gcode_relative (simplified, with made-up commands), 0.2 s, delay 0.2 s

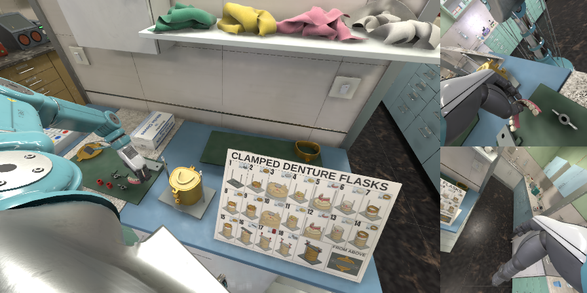R 251 -467 548, 0 0 -100, 100 1 0, 96, tips 15 -12 123, 21 106 124, 4 106 125. L 227 550 65, 0 0 -100, -12 99 0, 8, tips 15 -33 124, 24 -55 126, 6 -56 125. Base. Head 40 44. Camera 85 53 640, 55 46 -70, 64 -77 0

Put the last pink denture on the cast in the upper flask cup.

T2 G91 G1 X-4.0 Y-24.8 Z23.2 A0.2 B-0.3 C-12.7 S0.0
T2 M100 (index) 0.1 1.1 -0.2
